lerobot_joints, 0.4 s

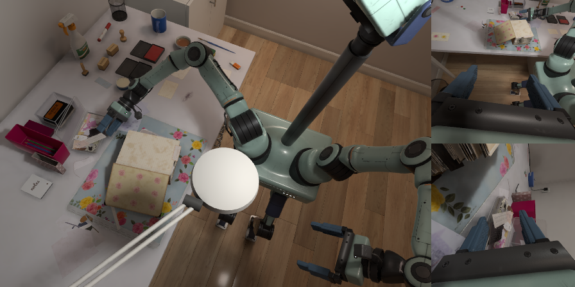R joints -45 -62 -108 90 39 36 -35, 83 -706 50, 89 -25 -38, 36 -10 93, 60. L joints -9 2 0 84 31 88 86, 307 83 401, -8 -78 -62, -99 13 -4, 94. Torso joints 258. Camera 525 -157 1104, -48 -9 -87, -36 93 10
{"right_j1.pos": -45.1, "right_j2.pos": -62.1, "right_j3.pos": -108.5, "right_j4.pos": 90.2, "right_j5.pos": 39.3, "right_j6.pos": 35.7, "right_j7.pos": -34.6, "right_grip.pos": 64, "left_j1.pos": -8.9, "left_j2.pos": 1.6, "left_j3.pos": -0.5, "left_j4.pos": 83.8, "left_j5.pos": 30.9, "left_j6.pos": 88.2, "left_j7.pos": 86.0, "left_grip.pos": 100, "t1.pos": 257.8}

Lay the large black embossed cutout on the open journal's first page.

{"right_j1.pos": -45.2, "right_j2.pos": -62.1, "right_j3.pos": -108.7, "right_j4.pos": 90.2, "right_j5.pos": 39.6, "right_j6.pos": 35.7, "right_j7.pos": -34.8, "right_grip.pos": 21, "left_j1.pos": -8.8, "left_j2.pos": 1.6, "left_j3.pos": -0.5, "left_j4.pos": 84.0, "left_j5.pos": 30.9, "left_j6.pos": 88.1, "left_j7.pos": 85.9, "left_grip.pos": 100, "t1.pos": 258.2}
